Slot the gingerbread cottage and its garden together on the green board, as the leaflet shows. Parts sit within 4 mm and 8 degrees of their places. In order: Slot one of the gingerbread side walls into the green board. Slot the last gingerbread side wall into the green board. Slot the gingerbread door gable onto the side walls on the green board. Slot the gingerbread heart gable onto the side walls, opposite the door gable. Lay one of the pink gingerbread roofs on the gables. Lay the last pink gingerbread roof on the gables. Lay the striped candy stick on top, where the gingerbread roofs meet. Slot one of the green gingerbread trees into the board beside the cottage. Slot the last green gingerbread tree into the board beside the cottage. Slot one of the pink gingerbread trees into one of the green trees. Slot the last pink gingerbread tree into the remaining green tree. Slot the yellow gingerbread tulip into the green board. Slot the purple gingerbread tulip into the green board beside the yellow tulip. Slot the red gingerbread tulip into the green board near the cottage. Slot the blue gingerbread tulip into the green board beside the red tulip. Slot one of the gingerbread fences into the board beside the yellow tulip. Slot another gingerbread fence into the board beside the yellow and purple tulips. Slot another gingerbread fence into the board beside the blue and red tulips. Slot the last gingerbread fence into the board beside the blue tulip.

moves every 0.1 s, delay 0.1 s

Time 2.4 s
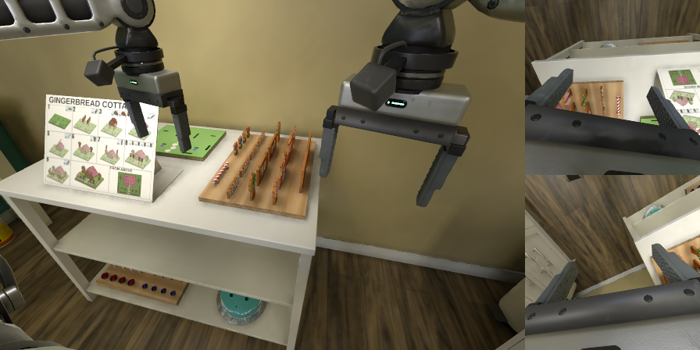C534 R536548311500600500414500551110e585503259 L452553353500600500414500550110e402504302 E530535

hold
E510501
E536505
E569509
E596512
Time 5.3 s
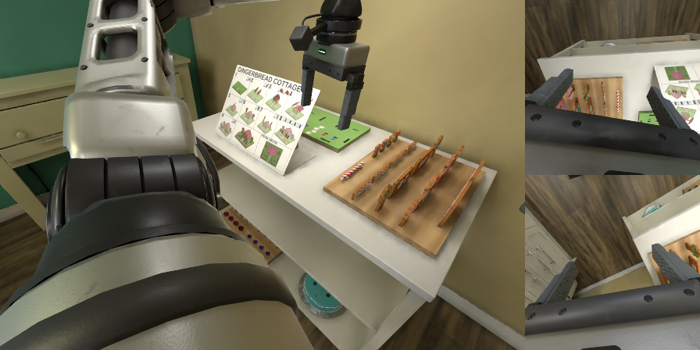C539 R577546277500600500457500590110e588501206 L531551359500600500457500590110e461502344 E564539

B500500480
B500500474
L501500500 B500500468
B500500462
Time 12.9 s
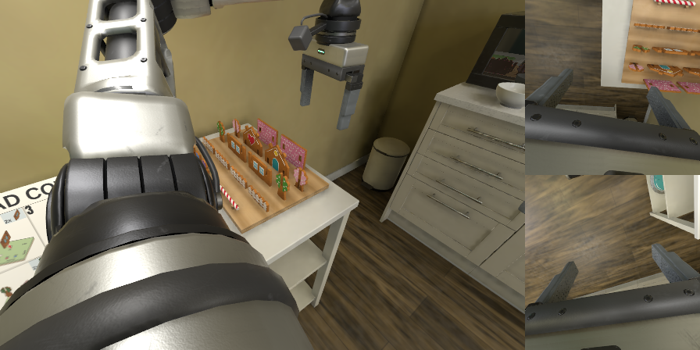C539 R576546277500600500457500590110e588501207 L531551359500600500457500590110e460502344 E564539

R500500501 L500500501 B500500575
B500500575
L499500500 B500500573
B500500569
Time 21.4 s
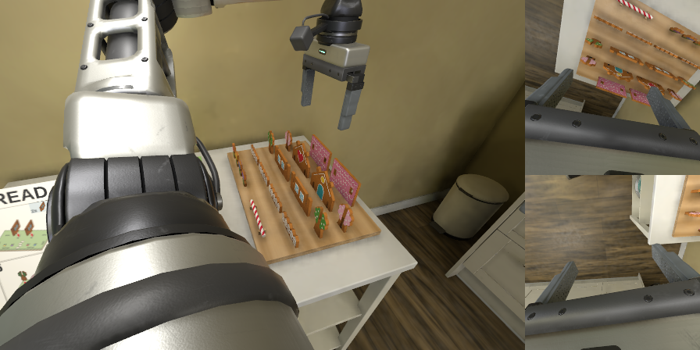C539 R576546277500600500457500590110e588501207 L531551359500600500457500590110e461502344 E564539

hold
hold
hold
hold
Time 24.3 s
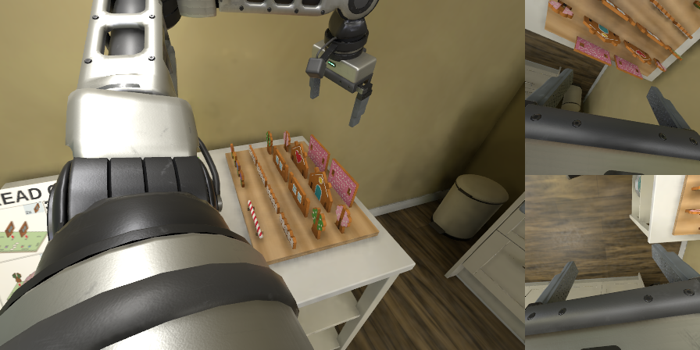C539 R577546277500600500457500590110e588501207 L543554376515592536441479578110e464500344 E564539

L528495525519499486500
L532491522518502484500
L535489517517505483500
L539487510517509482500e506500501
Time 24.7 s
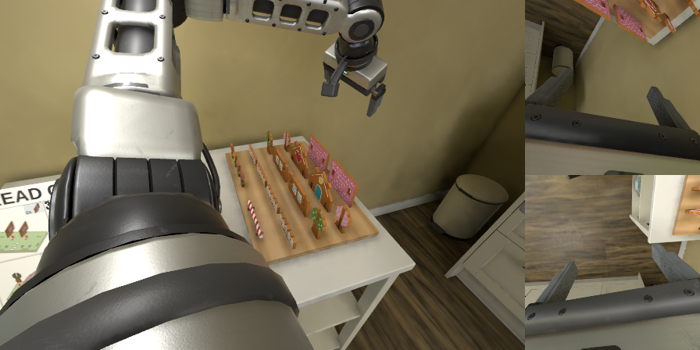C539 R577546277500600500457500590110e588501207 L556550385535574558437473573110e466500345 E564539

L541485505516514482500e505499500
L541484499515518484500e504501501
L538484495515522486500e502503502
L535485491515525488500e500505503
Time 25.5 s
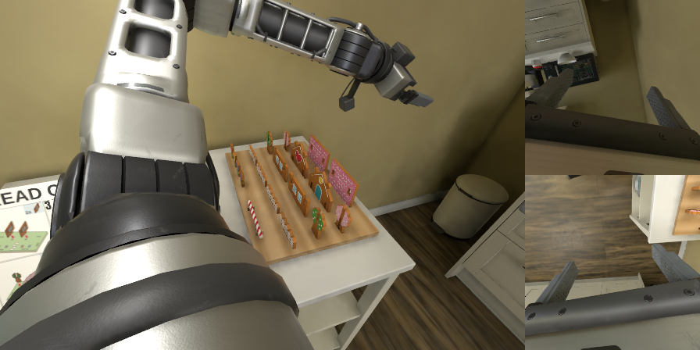C539 R577546277500600500457500590110e588501207 L585541377589532532486453587110e468502346 E564539

L501514473512530506500e497505502
L494517474511529509500e497504502
L487522478509527512500e498505502
L480527482508525515500e498504501
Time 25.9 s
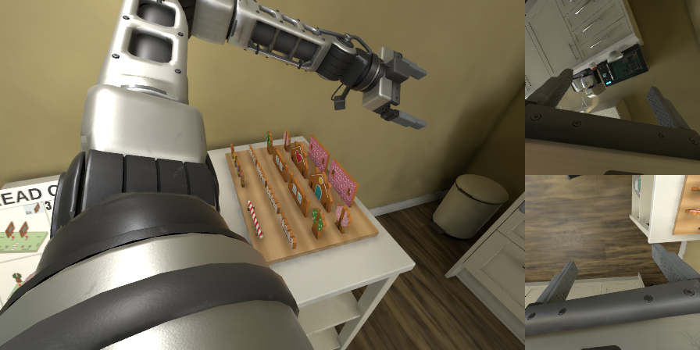C539 R577546277500600500457500590110e588502207 L583549366591542498529441575110e467504347 E564539

L473529486508523517500e498502500
L467530491507521518500e498501500
L463531496506519520500e499502501
L460530501506516521500e499502501
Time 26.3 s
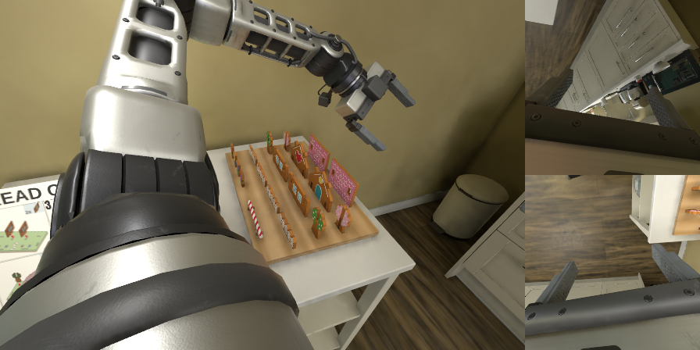C539 R577546277500600500457500590110e588501207 L569563362571566477566447553110e466505347 E564539

L457528504505513521500e499501500
L456524507504511521500e499501500
L457520509504509521500e500502501
L459517510504508520500e500502501
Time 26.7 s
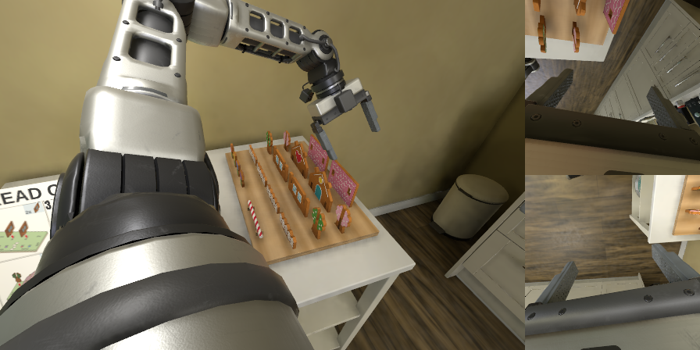C539 R577546277500600500457500590110e588501207 L549573366542586472588469537110e465506347 E564539

L461513510503506518500
L465510509502504516500e500500500
L470506508502503514500e500501500
L475505507502503512500e500501500
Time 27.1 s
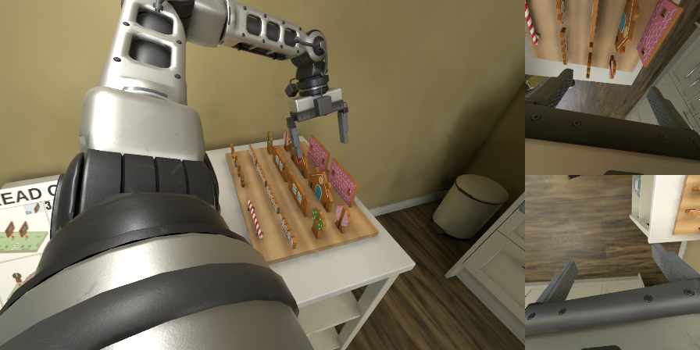C539 R577546277500600500457500590110e588502207 L534578370518595474595490529110e465507347 E564539

L481502506501502509500
L486502504501501506500
L492501502501500504500
L497500500500500502500
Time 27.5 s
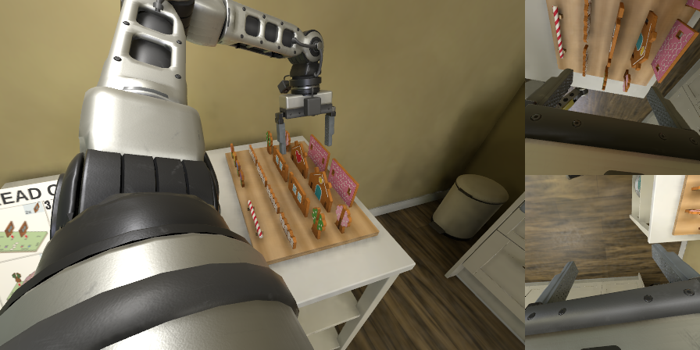C539 R577546277500600500457500590110e588501206 L527579372507597475596500528110e465506347 E564539

L500500500
hold
hold
L500512500500500500460
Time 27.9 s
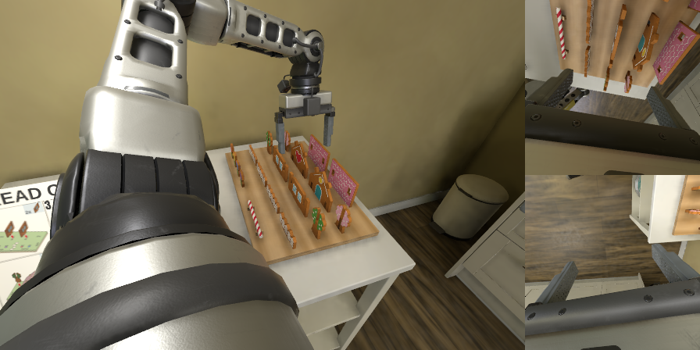C539 R577546277500600500457500590110e588501207 L527579372507597475596500527110e465506347 E564539

L500525500500500499460
L500536500500500499460
L501541500500500500460
L501541500500500500462
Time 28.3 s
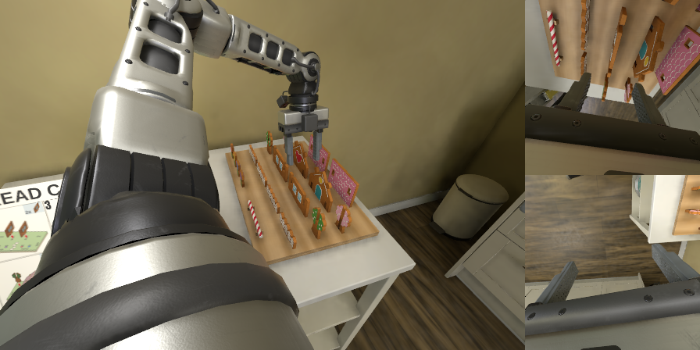C539 R577546277500600500457500590110e588501207 L527593372507597475596500527031e468511349 E564539

L500536501
L499527501
L500517500
L501508500
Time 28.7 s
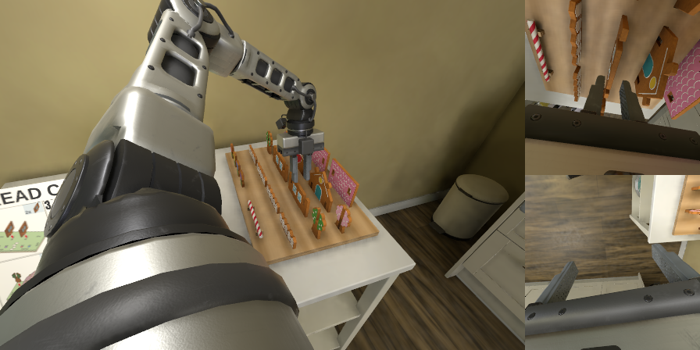C539 R577546277500600500457500590110e588501206 L527606372507596475596500527024e472515351 E564539

L501502500
hold
hold
L499506500
L498513499500500501500
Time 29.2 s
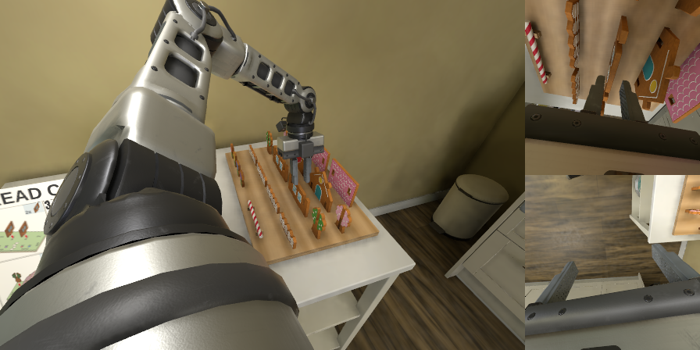C539 R577546277500600500457500590110e588501207 L527606372508597475596499527024e473515351 E564539

L498517500
L499518500
L500515500
L500510500
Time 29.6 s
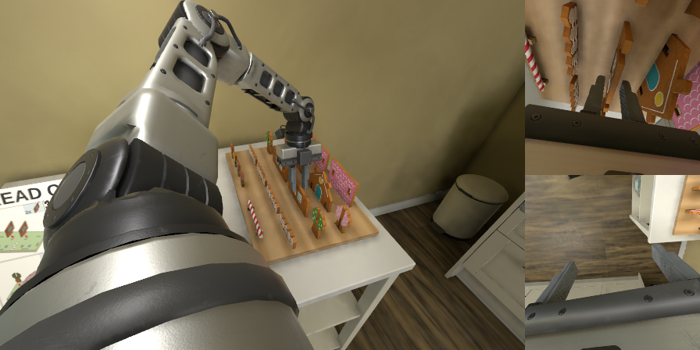C539 R577546277500600500457500590110e588501207 L527614372507597475596500527024e476518352 E564539

hold
L500501500
L501500500500500500476
hold
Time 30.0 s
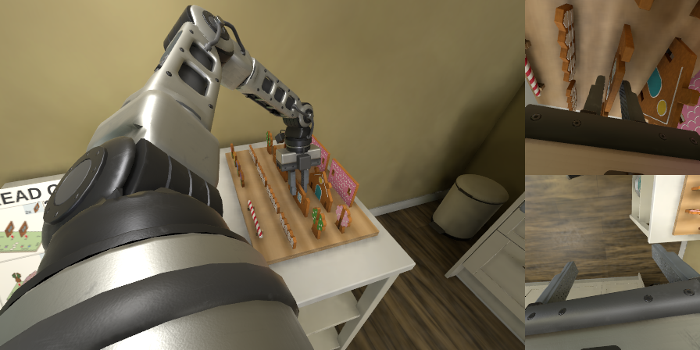C539 R577546277500600500457500590110e588501207 L527616372507597475596500527023e476519352 E564539

hold
hold
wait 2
L499490500e491498499
L498478500
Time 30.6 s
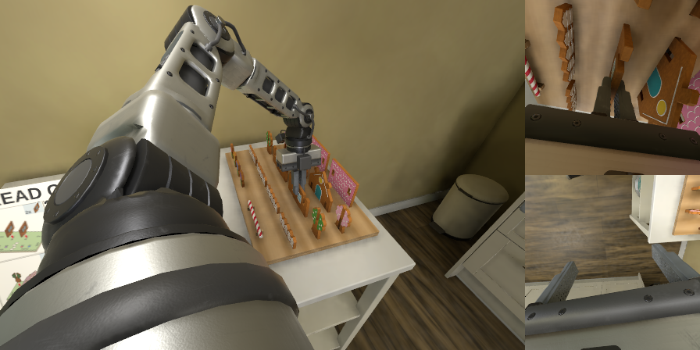C539 R577546277500600500457500590110e588501206 L527615372507597475596501527007e475518352 E564539

L493466501
L486460503
L478466504500497501500
L473477504501493501500e469495492
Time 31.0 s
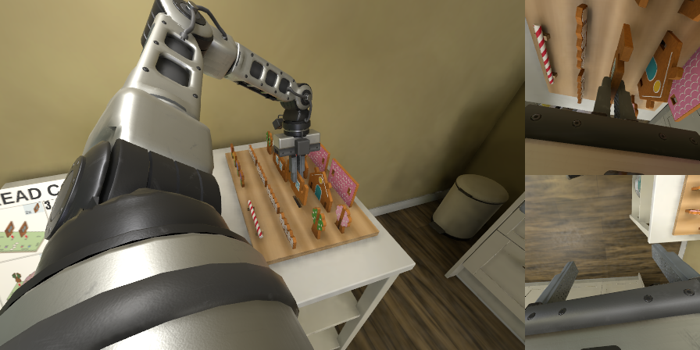C539 R577546277500600500457500590110e588502207 L522600373507597476596500528007e463515350 E564539

L478488503501487502500
L485494502501483503500
L486497503501482504500
L485497504502481503500
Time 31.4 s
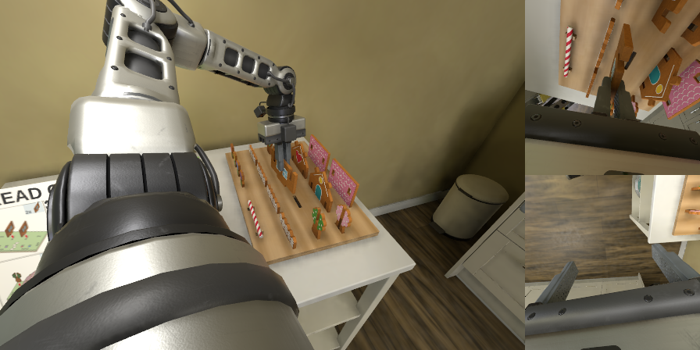C539 R577546277500600500457500590110e588501207 L514595374509597479588502547007e456511346 E564539

L484497504502481503500
L482498504502481503500
L479499504501482503500
L476499504501482503500
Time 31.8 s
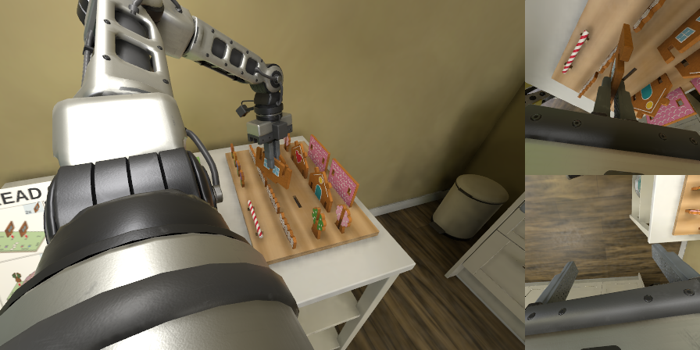C539 R577546277500600500457500590110e588501207 L506595376510598484570504571007e453503343 E564539

L474500505502481504500
L474500505502481504500
L473500505501482503500
L473500506501482503500
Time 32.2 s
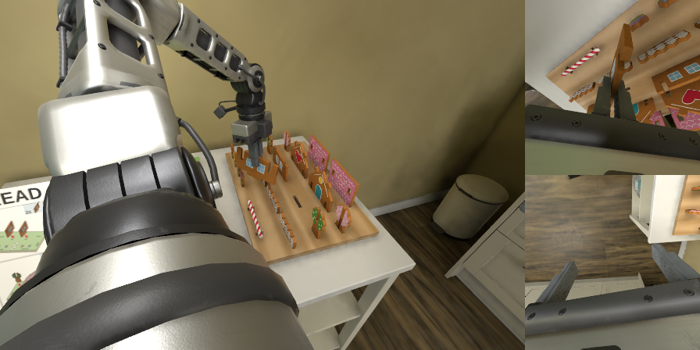C539 R577546277500600500457500590110e588501207 L494594378509599489547505588007e452497339 E564539

L473501505502481503500
L474501505502481504500
L473500505502482504500
L473500505502482503500
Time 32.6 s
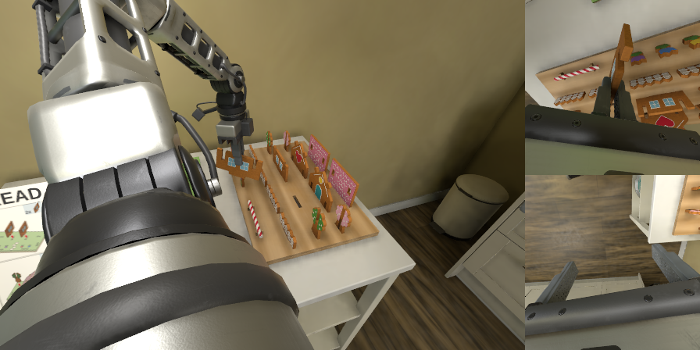C539 R577546277500600500457500590110e588501207 L483595381506600494520504598007e451493336 E564539

L473500505502481503500
L473501505501481503500
L473501505501482503500
L473500505502482503500
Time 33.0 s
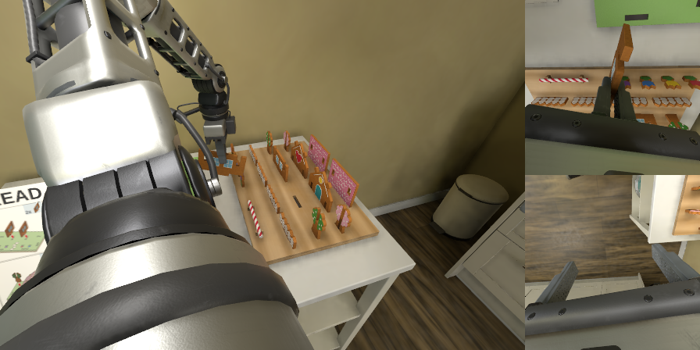C539 R577546277500600500457500590110e588501207 L471595383503600498491502600007e451491334 E564539

L473500505502481502500
L474500505502481501500
L474500506503482500500
L474500505503482499500
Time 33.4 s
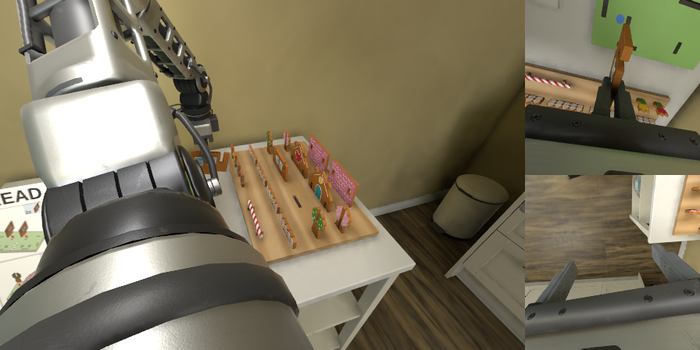C539 R577546277500600500457500590110e588501207 L459595385501600502463499593007e450490333 E564539

L474500505503481499500
L474500505503481499500
L474500505503481498500
L474500505503482498500
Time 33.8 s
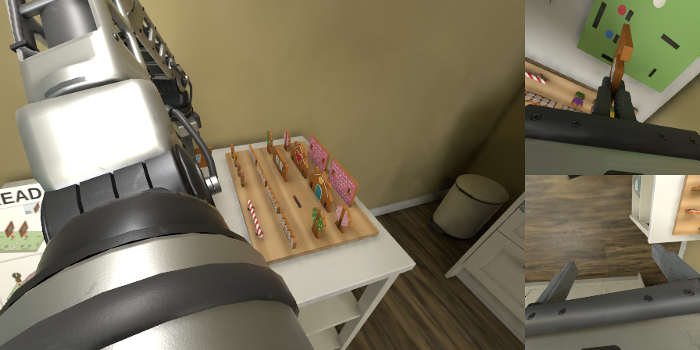C539 R577546277500600500457500590110e588501206 L447595387502600507438496578007e447490332 E564539

L473501505503482499500
L473501505503481499500
L474500505503481499500
L474500506503482498500
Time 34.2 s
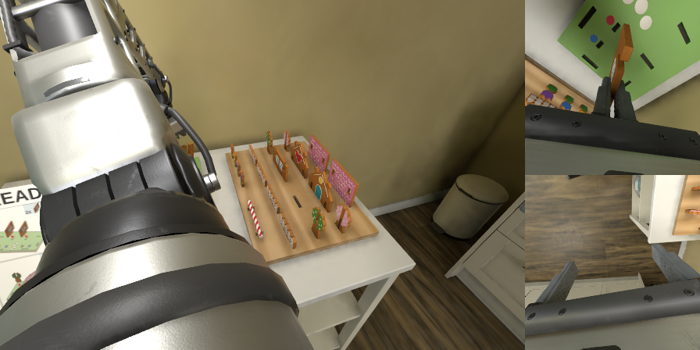C539 R577546277500600500457500590110e588501207 L435595390502599512418495557007e445492331 E564539

L474500505503482498500
L473500505503481499500
L473500505503481499500
L474500505503482499500
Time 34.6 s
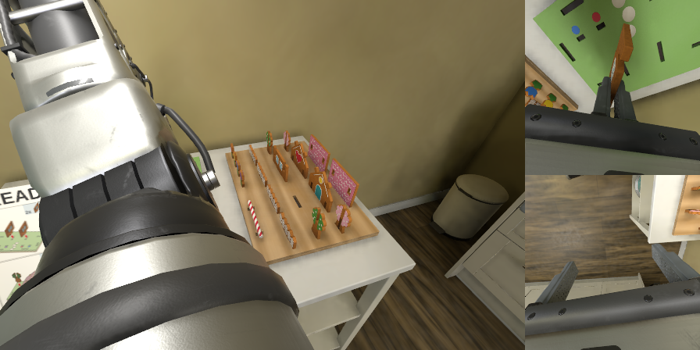C539 R577546277500600500457500590110e588501207 L424595392500599517405495531007e442495332 E564539

L477501505504482499500
L479501504504481499500
L482502503503481498500
L484502503503482498500
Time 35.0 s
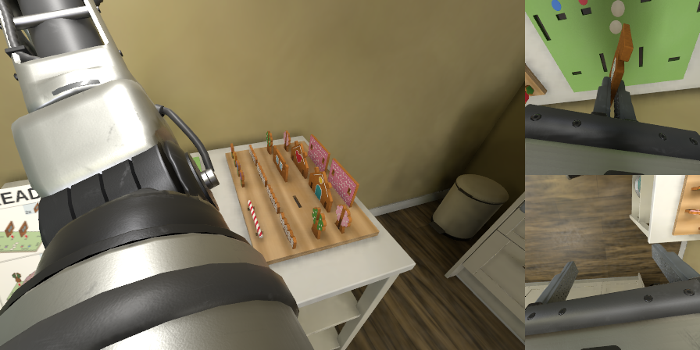C539 R577546277500600500457500590110e588501207 L414596394497598522400496502007e441497333 E564539

L486502503503482499500
L486503503503482499500
L483507502502487499500
L478512503501492499500
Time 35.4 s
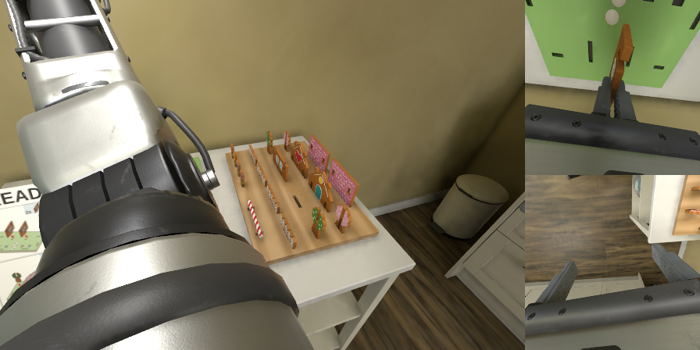C539 R577546277500600500457500590110e588501207 L407598396493597525403499476007e441500335 E564539

L479521504
L483527503
L490524502
L497517501
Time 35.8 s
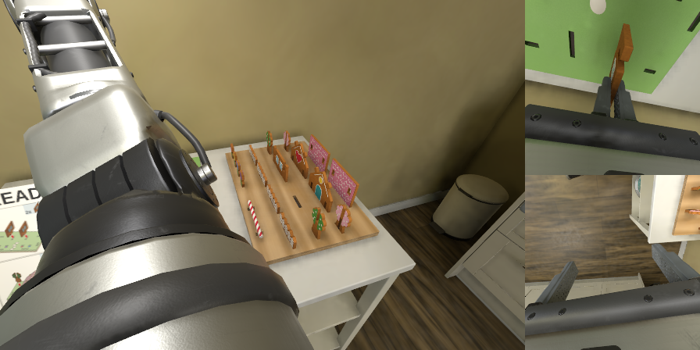C539 R577546277500600500457500590110e588501206 L399607397493597525404500471007e437512337 E564539

L500510500
hold
L500501500
hold
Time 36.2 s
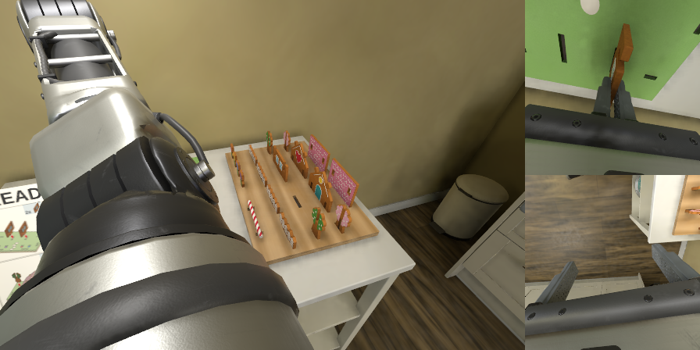C539 R577546277500600500457500590110e588501207 L399611397493597525404500471007e437514338 E564539

hold
L500500500
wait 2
L500500500
L500501501
L500502501
L500503500500500499500
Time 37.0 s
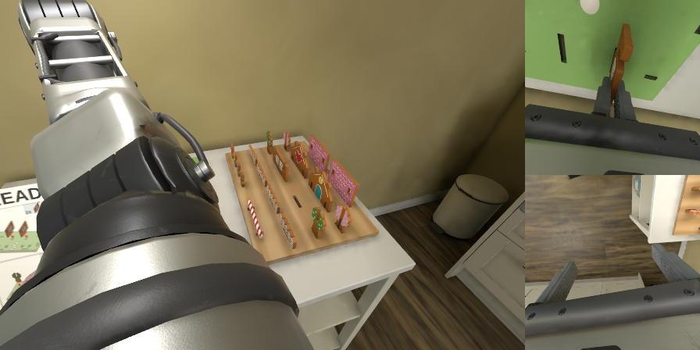C539 R577546277500600500457500590110e588501207 L398611397493597525404500471007e437514338 E564539

L500504500
L501505500
L500505500
L500506500
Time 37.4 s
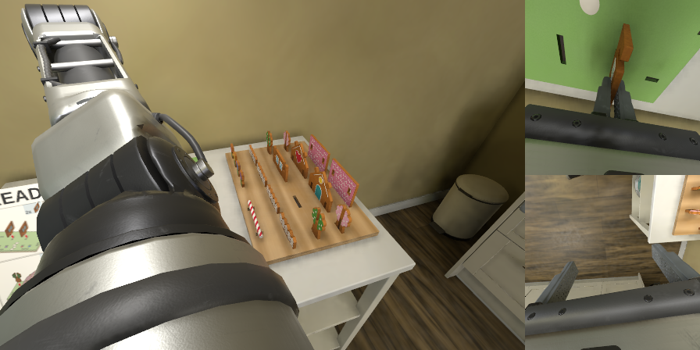C539 R576546277500600500457500590110e588501207 L398613398493597525404501471007e437516339 E564539

L500507500
L501509500
L501510500
L500501501500500500500
hold
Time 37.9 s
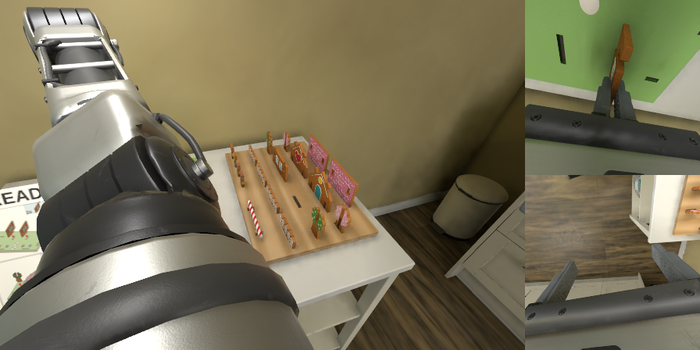C539 R577546277500600500457500590110e588502207 L398613398494597525404501471007e437516339 E564539

L500501500
hold
hold
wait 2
L501499500499500501500
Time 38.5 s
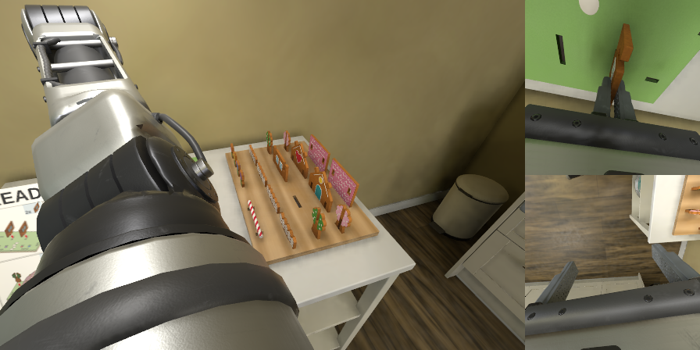C539 R577546277500600500457500590110e588501207 L398613397494597525404501471007e437516338 E564539

hold
L501502500499501501500
L500504500
L500505500
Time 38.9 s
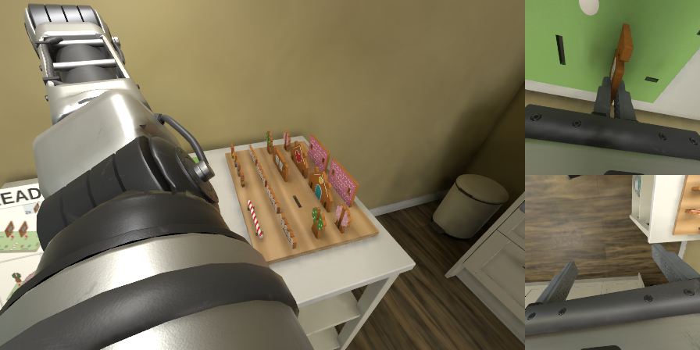C539 R577546277500600500457500590110e588501207 L399613397492597524404499472007e438516339 E564539

L500505500
hold
hold
hold
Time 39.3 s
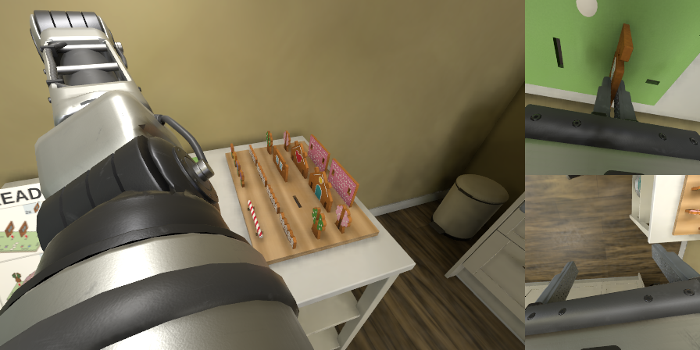C539 R577546277500600500457500590110e588501207 L399615397492597524404499472007e438517339 E564539

hold
L502500499
L503500499
L504500499
L506500499
L508500498
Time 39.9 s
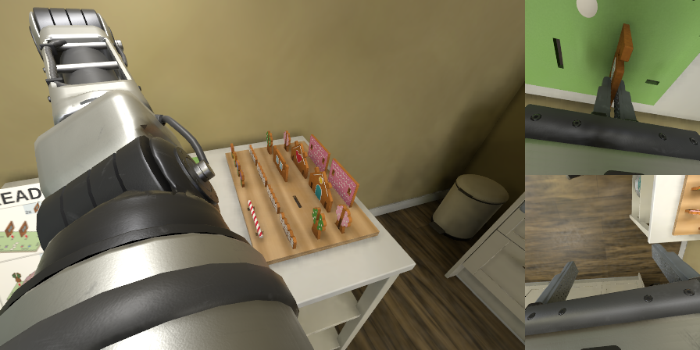C539 R577546277500600500457500590110e588501206 L399615397491597524404498471007e438516339 E564539

L509501497
L510501497
L511501497
L511501497
